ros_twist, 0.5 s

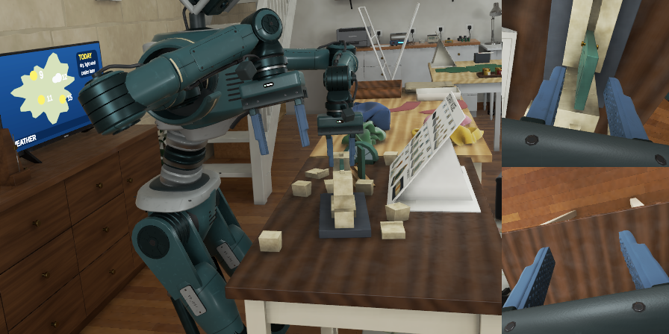R 304 -364 289, 18 -19 -96, -98 -1 -19, 66. L 352 75 139, 0 0 -100, -99 -12 0, 40. Base. Camera 522 -1350 522, -27 93 -26, 96 26 -7

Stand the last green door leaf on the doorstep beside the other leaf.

right_twist: {linear: {x: 0.000, y: 0.000, z: 0.000}, angular: {x: 0.00, y: 0.00, z: 0.00}}
right_gripper: {position: 0.066}
left_twist: {linear: {x: 0.012, y: 0.145, z: 0.087}, angular: {x: 0.02, y: 0.01, z: 0.10}}
left_gripper: {position: 0.034}
cmd_vel: {linear: {x: 0.000, y: 0.000}, angular: {z: 0.000}}
